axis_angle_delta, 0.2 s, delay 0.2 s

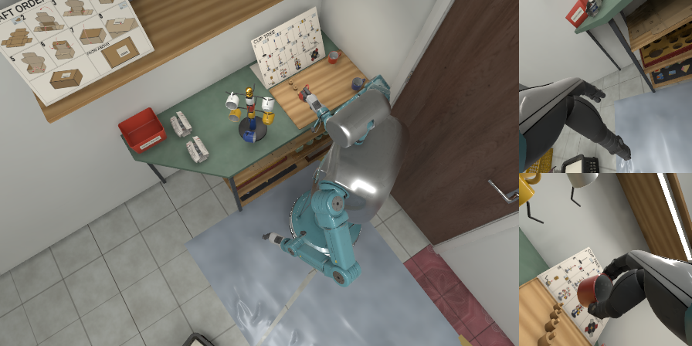R 368 -347 960, 54 -58 -61, 64 -18 74, 51, tips 15 12 124, 24 77 125, 7 77 125. L 189 360 734, 0 0 -100, -100 0 0, 96, tips 15 12 123, 21 -106 124, 4 -106 125. Base. Camera 57 673 2586, 19 -31 -93, -89 -46 -3

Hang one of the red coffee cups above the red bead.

right position: 0.1 9.5 1.4; rotation: -0.55 -0.36 0.75 18.0; gripper: 3.6; thumb: 0.1 1.6 -0.2; index: -0.1 -0.8 -0.1; middle: 0.0 -0.8 -0.2
left position: 0.0 0.0 0.0; index: 0.0 0.0 0.0; middle: 0.0 0.0 0.0
